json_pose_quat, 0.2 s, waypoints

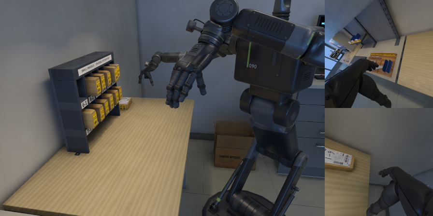R 124 -863 926, 0 0 -100, 34 -94 0, 96, tips 15 -13 123, 23 106 124, 6 106 125, -10 40 66, -21 39 59. L 567 94 1202, 0 0 -100, -100 0 0, 96, tips 15 12 123, 21 -106 124, 4 -106 125, -13 -107 122, -28 -104 102. Base. Camera 944 517 1412, -52 -75 -40, -81 58 -3
{"right": {"position": [0.124, -0.863, 0.926], "rotation": [0.001, 0.985, 0.172, -0.003], "gripper": 0.096, "thumb": [0.015, -0.013, 0.123], "index": [0.023, 0.106, 0.124], "middle": [0.006, 0.106, 0.125], "ring": [-0.010, 0.040, 0.066], "little": [-0.021, 0.039, 0.059]}, "left": {"position": [0.567, 0.094, 1.202], "rotation": [0.001, 0.707, -0.707, -0.001], "gripper": 0.096, "thumb": [0.015, 0.012, 0.123], "index": [0.021, -0.106, 0.124], "middle": [0.004, -0.106, 0.125], "ring": [-0.013, -0.107, 0.122], "little": [-0.028, -0.104, 0.102]}, "base": [0.000, 0.000, 0.000]}

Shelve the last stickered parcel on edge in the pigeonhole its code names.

{"right": {"position": [0.122, -0.864, 0.925], "rotation": [-0.002, 0.985, 0.171, 0.002], "ring": [-0.010, 0.041, 0.066]}, "left": {"position": [0.564, 0.093, 1.204], "rotation": [0.000, 0.707, -0.707, 0.000]}, "base": [-0.143, -0.087, 0.330]}
